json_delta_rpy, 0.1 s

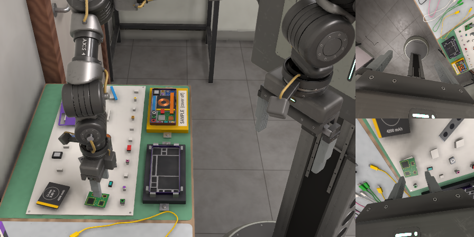R 514 -297 61, 0 0 -100, -75 -66 0, 52. L 369 121 445, 0 0 -100, 0 -100 0, 110. Base. Camera 840 398 957, -48 -57 -67, -77 63 1

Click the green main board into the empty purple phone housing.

{"right": {"position": {"x": 1.9, "y": 2.8, "z": -3.0}}}
